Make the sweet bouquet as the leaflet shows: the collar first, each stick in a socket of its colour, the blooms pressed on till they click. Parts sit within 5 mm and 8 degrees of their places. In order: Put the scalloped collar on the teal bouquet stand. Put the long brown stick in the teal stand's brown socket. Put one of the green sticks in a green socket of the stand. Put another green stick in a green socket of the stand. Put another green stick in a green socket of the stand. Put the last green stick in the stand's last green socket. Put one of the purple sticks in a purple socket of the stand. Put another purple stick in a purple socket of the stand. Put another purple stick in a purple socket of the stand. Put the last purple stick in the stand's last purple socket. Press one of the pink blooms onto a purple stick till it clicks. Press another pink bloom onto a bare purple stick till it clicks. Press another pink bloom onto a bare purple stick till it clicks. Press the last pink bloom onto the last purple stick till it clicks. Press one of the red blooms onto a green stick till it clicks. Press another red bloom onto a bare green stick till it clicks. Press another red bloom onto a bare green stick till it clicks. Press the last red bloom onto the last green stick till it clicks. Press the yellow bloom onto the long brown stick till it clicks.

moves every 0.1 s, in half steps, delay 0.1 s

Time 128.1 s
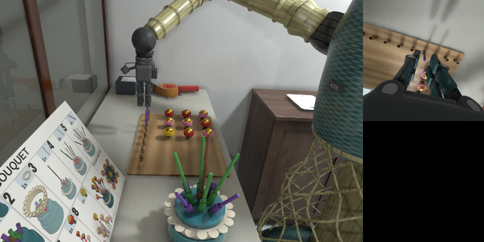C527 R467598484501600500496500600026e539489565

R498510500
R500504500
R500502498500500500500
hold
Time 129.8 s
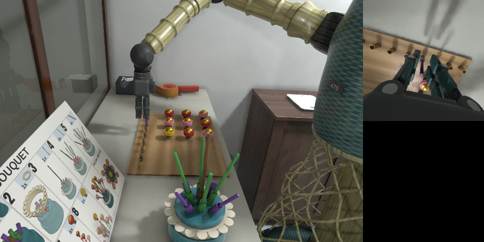C527 R466612485501600500497500600026e535495563

hold
R502496498
R502480498
R500460498
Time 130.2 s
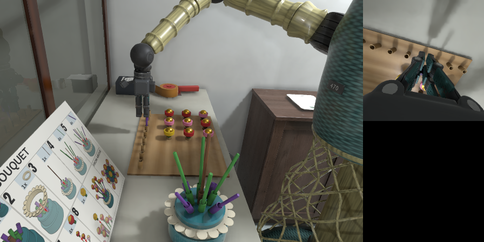C527 R466611485501600500497500600007e535494563

R501438494e513480508
R505430485
R510430459498500498500
R519436430497500495500
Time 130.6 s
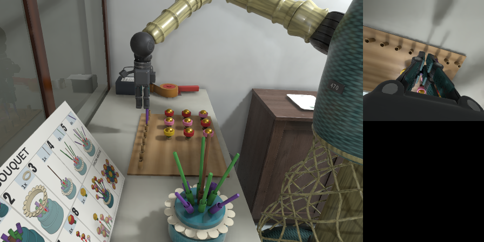C527 R466602484501600499497501600007e538490564

R523446409495500493500e481476462
R526456401492500490500e475488459
R525464397488500488500e472494454
R525470395486500485500e470500454
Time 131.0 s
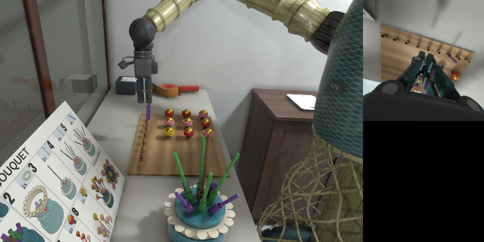C527 R471588466505600496497504600007e535484557

R526476393484500485500e468506451
R524480391483500483500e468508451
R524484391483500483500e466518451
R524486391483500483500e465524449
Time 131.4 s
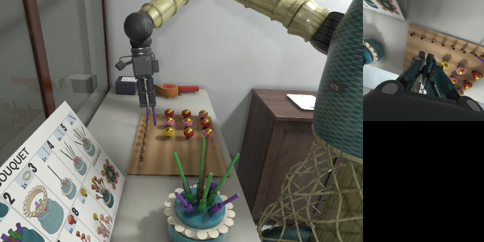C527 R476583446514598487498513599007e528484546

R526490391483500483500e467526449
R528494391483500485500e467526445
R528498391484500487500e469526446
R528498391486500487500e470524440
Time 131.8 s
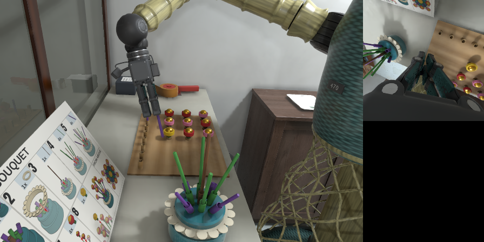C527 R482580420528593475500526597007e521488534

R530500392488500490500e472522434
R532504394491500492500e474520432
R532506402493502495500e477516435
R530512416494502497500e482514442
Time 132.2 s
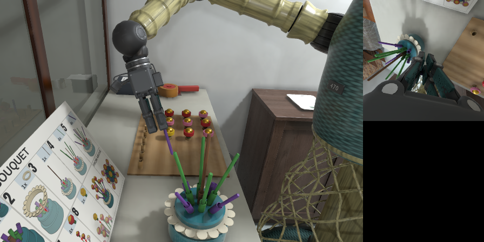C527 R489579396535588469502533594007e514492519

R525518444
R516522470498500500500
R508518489
R505512495
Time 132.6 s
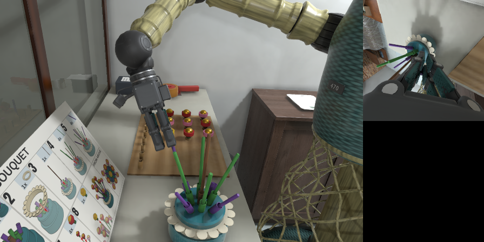C527 R494582384537587467503535594007e512494509

hold
R502502498
hold
hold
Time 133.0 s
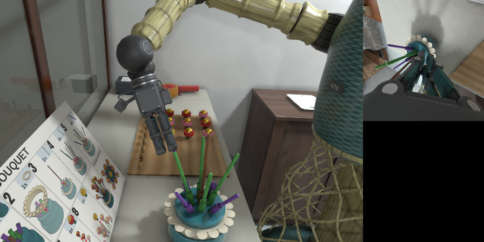C527 R495584383537587466503535594007e511495509

R503508496500500498500
R506514491
R508518489498500498500
R508518489
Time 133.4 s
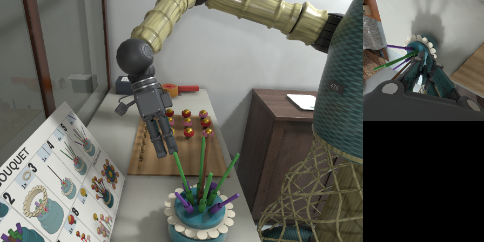C527 R495586381538586466503535594007e511496508

R510522490
R512526490e495516493
R514528490e494518489
R512526490e496514491
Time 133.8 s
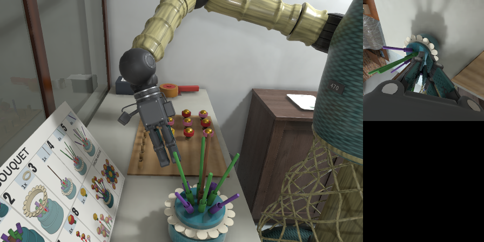C527 R498592379538586466503536593007e510499506

R507514493
hold
R500500500
hold
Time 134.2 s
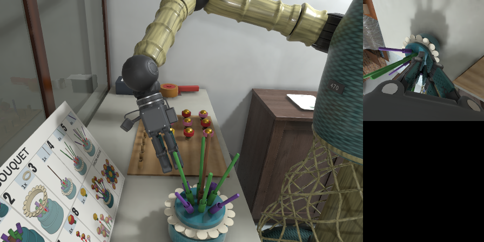C527 R499594378538586466503536593007e509501505

R500500500500500500519
hold
hold
hold
